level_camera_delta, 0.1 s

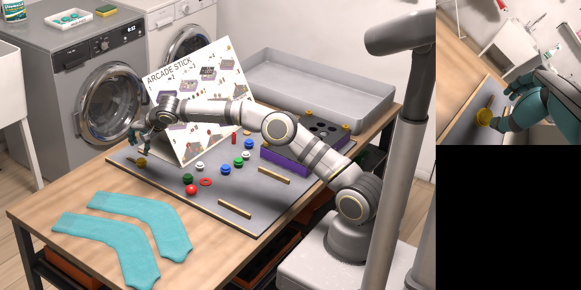R -228 936 1393, -9 99 8, -73 -12 67, 42, tips 13 12 104, 18 67 105, 3 67 105. Base. Camera 1023, 0 55 83, 100 -1 0

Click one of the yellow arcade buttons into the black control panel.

R500505501500500500501t500500500i500500500 B500500500
